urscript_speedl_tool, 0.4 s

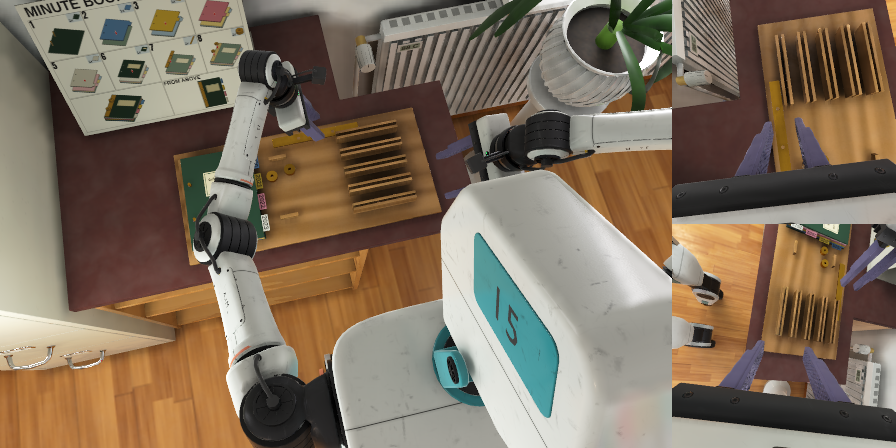R 214 925 350, -34 93 13, -21 -21 95, 65. L -43 1039 505, 33 94 5, 22 -2 -98, 37. Base. Camera 1913, 0 96 26, 100 0 0

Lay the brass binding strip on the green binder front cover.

speedl(in_tool([0.000, 0.001, 0.002, 0.00, 0.00, 0.00]), a=5) # right
rq_move(125) # right
speedl(in_tool([0.001, -0.010, 0.004, 0.00, -0.03, 0.01]), a=5) # left
rq_move(181) # left
set_base([0.000, 0.000, 0.000])
